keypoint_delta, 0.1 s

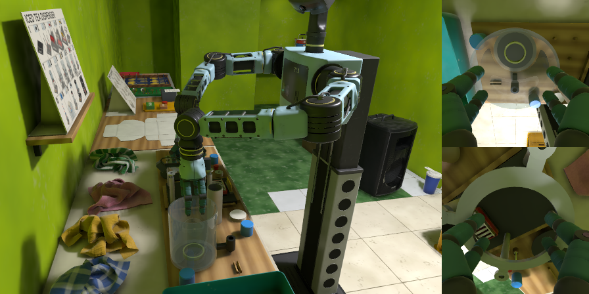R -110 543 1100, 1 100 0, -95 1 30, 74, tips 18 -46 131, 19 45 131, -19 45 132, -19 -45 132. L -67 495 768, 0 100 0, -22 0 98, 77, tips 19 47 131, 19 -47 131, -19 -47 131, -19 47 131. Base. Camera 1484, 1 40 92, 100 -2 0

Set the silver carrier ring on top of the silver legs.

R500506500535499488465499511t501470491i500544483m500540485r500461486 L500500500499499504501499496t500500500i500500500m500500500r500500500 B500500500
